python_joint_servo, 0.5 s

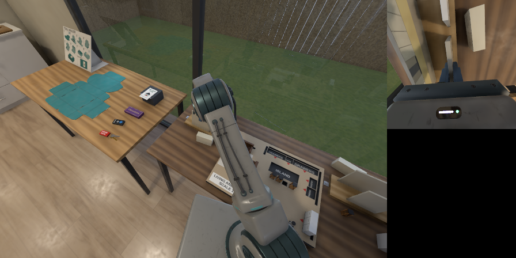R joints -43 57 -24 74 24 54 121, 605 315 101, 0 0 -100, -96 27 0, 7. Torso joints 551. Base. Camera -4 173 777, 60 19 -78, 30 -95 0
arm.servo_j([-0.758, 0.990, -0.411, 1.288, 0.420, 0.949, 2.109])
arm.gripper.move(0.007)
torso.move(0.551)
base.move(0.000, 0.000, 0.000)

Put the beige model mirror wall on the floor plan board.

arm.servo_j([-0.765, 0.939, -0.427, 1.280, 0.403, 1.007, 2.120])
arm.gripper.move(0.000)
